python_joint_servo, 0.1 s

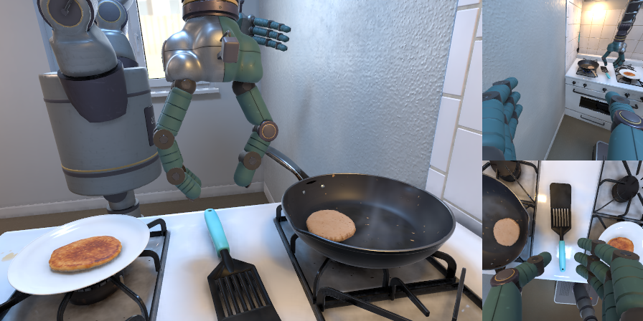R joints -7 50 -81 113 55 39 75, 386 -706 1065, -4 -16 -99, -99 -15 7, 54, tips 0 -42 232, 37 47 235, 0 41 235, -37 47 235. L joints 15 22 -9 125 72 62 -62, 611 100 1294, 35 -88 -32, -93 -37 -1, 202, tips 0 120 232, 37 -117 234, 0 -117 234, -37 -117 234. Torso joints 255. Camera 375 -1164 1248, 10 94 -34, 99 -13 -5
right.servo_j([-0.121, 0.865, -1.411, 1.971, 0.955, 0.685, 1.311])
right.gripper.move(0.054)
right.move_thumb(0.000, -0.042, 0.232)
right.move_index(0.037, 0.047, 0.235)
right.move_middle(0.000, 0.041, 0.235)
right.move_ring(-0.037, 0.047, 0.235)
left.servo_j([0.264, 0.385, -0.162, 2.187, 1.257, 1.075, -1.077])
left.gripper.move(0.202)
left.move_thumb(0.000, 0.120, 0.232)
left.move_index(0.037, -0.117, 0.234)
left.move_middle(0.000, -0.117, 0.234)
left.move_ring(-0.037, -0.117, 0.234)
torso.move(0.255)

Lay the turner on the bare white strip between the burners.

right.servo_j([-0.285, 0.785, -1.479, 2.118, 1.009, 0.483, 1.253])
right.move_thumb(0.000, -0.041, 0.232)
right.move_ring(-0.037, 0.046, 0.235)
left.servo_j([0.264, 0.384, -0.162, 2.189, 1.259, 1.072, -1.079])
